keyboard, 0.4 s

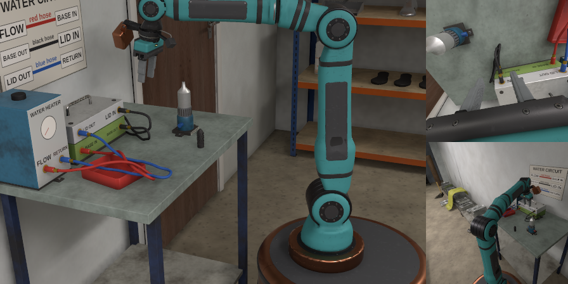R -223 497 1787, -16 98 7, -38 0 -92, 50. Camera 721, -1 38 93, 100 2 0

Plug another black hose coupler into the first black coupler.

esc
